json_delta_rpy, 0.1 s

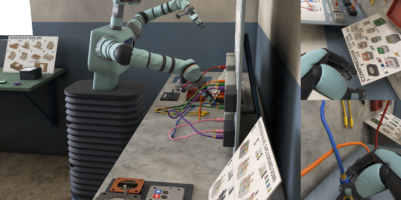R 596 -338 131, 63 -14 -77, -3 98 -20, 8, tips 12 29 104, 17 51 105, 3 48 105. L 472 465 385, 58 21 -79, -35 94 0, 28, tips 13 -19 105, 18 -59 105, 3 -60 105. Base. Camera 688 -2131 659, -20 94 -28, 98 20 -2

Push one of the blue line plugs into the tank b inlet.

{"right": {"position": {"x": 0.9, "y": 0.3, "z": -0.8}, "grip": 0.00}}
